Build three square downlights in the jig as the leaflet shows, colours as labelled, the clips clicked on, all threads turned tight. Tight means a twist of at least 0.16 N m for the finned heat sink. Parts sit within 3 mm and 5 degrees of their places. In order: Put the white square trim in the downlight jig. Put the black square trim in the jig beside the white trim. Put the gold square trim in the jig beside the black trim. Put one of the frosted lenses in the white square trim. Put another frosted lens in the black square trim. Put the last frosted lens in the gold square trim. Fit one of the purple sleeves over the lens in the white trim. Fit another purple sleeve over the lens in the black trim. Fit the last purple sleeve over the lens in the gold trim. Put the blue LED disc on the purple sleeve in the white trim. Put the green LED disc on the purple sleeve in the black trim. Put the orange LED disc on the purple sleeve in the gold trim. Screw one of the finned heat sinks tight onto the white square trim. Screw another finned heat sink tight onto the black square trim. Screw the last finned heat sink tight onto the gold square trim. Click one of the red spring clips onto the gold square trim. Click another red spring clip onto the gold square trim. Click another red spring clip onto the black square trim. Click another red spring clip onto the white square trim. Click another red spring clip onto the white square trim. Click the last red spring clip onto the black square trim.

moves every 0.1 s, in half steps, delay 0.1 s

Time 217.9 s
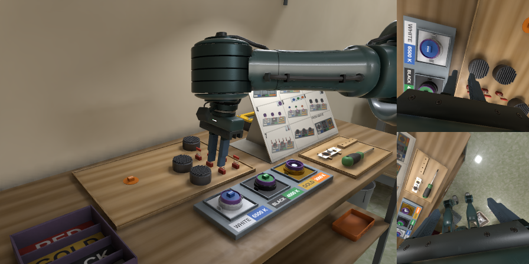C521 R678534458500600500600500491110e744490424 L507590433492599492437501578026e508517364

L393500510503502498500
L393500513505502496500
L395502512505502496500e494512525
L395502512503502498500
L395504512503502498500
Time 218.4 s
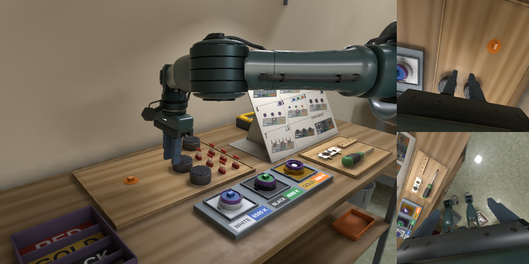C521 R679534458500600499600500491110e744491423 L481590436496600496438501579026e507518368

L396510511503502498500
L408528509503502498500
L428544509505502496500
L457546506
L480538503502500499500
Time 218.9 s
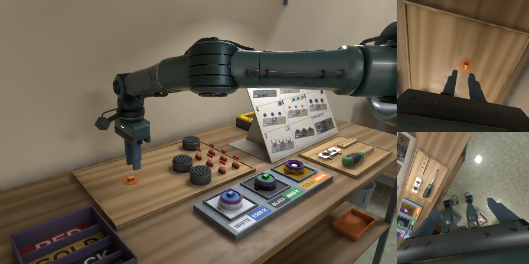C521 R678534458500600500600500491110e744491423 L457598438500600500440500580026e506521386

L493522501
hold
hold
hold
L503510500500498500500
L504520499500496500493
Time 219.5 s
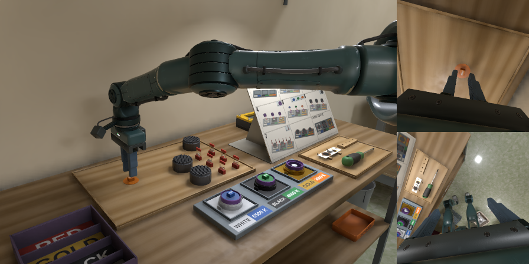C521 R679534458500600500600500491110e744491423 L456601438500600500440500580026e506522389

L503522498
L502518499
L500512500
hold
hold
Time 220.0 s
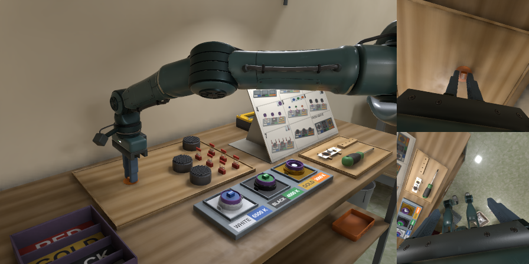C521 R678534458500600499600500491110e744491424 L456606438500600500438500579019e507522390

L500498500500500500490
hold
L500500500
hold
hold
L500500500500500500496
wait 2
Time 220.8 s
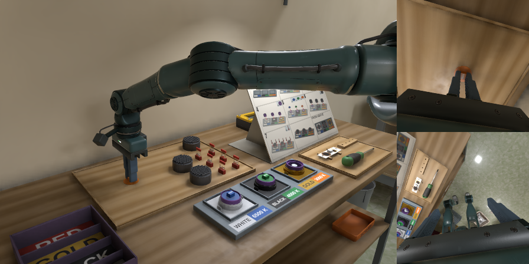C521 R678534458500600499600500491110e744491424 L456605438500600500438500579012e507522390

L500480500
L506458501
L528440503
L553436506
L579452509500498500500e499494434
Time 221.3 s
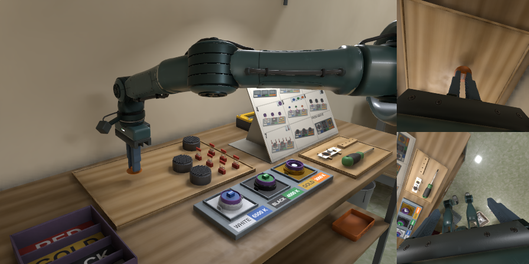C521 R678534458500600499600500491110e744491424 L462594439500600500438500579012e506520381

L600478510e502500445
L608494511
L610498513500500497500
L611502512
L610502510
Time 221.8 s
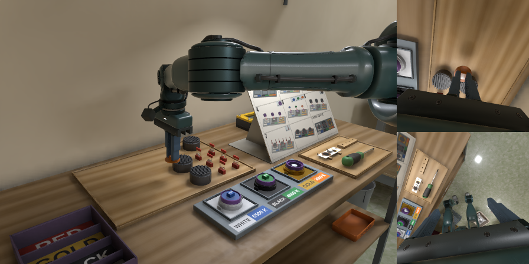C521 R679534458500600499600500491110e744491424 L490591442499600500437500578012e507519370

L610502510e499504493
L610502510500498497500
L608500511
L610500510
L611500512
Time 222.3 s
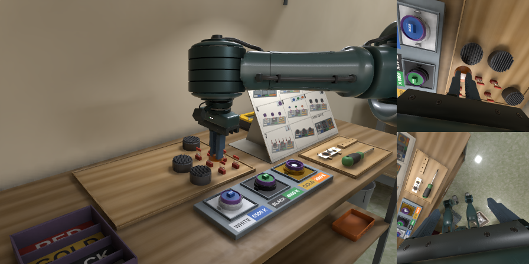C521 R678534458500600499600500491110e744491424 L520591445500600500437500578012e506519373

L608500511
L608500511
L608500511
L607500510499498498500
L607502510
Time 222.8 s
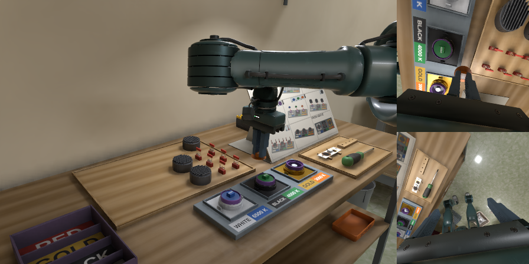C521 R679534458500600500600500491110e744491424 L549591448500600500437500577012e506521388

L601506509
L590510508
L566516506e516510562
L539520505e511502540
L517514502
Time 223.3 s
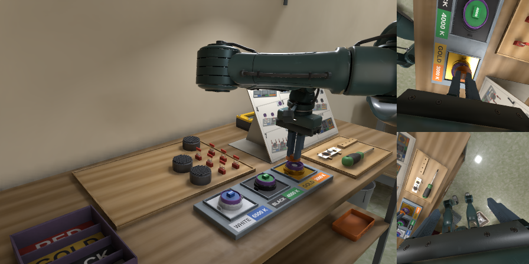C521 R679534458500600500600500491110e744491424 L570594450500600500436500577012e511524407

hold
hold
hold
L500504500
L497510500
L497512500
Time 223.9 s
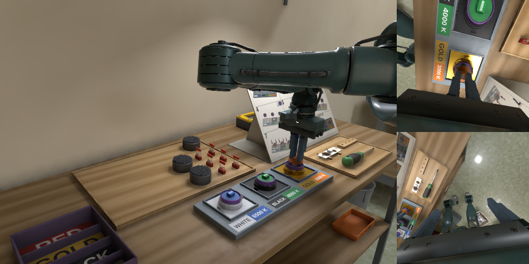C521 R679534458500600499600500491110e744491423 L571596450500600500436500577012e511524407

L499510498
L500508500
hold
L500502500
hold
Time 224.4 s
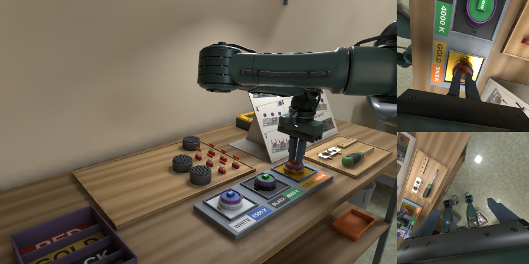C521 R679534458500600499600500491110e744491423 L570598450500600500436500577012e511525407

hold
L500500500500500500510
L500500500500500500507
hold
hold
hold
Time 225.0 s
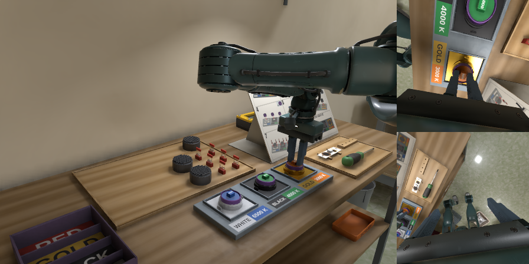C521 R679534458500600499600500491110e744491423 L570598450500600500436500577019e511525407

hold
L499480498
L490462497500494500540
L458462495500470500540
L424474491500444500540
L403486487500432500540
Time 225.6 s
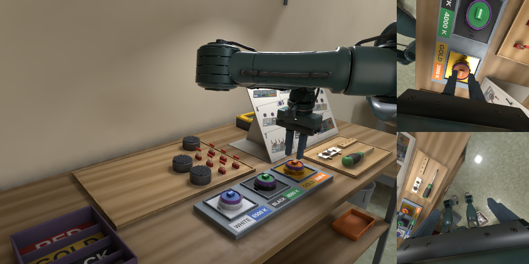C521 R679534458500600499600500491110e744491423 L564591449500600500425500566034e508522397

L398494487500430500533
L398498487500430500500
L398500487498432501500
L398502487498432501500e499498437
L398502487501430502500
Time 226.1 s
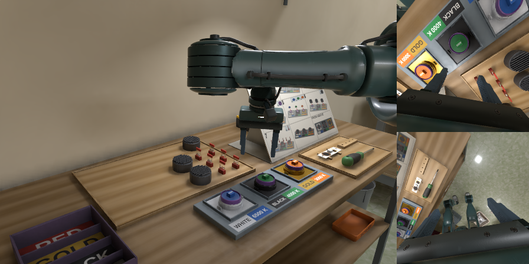C521 R679534458500600499600500491110e744491423 L537590445500600500400500507072e506519376

L396500485501430502500
L398502487500432500500
L405510486500432500500
L416518487500432500500e502502486
L443524492500442500500e500504497
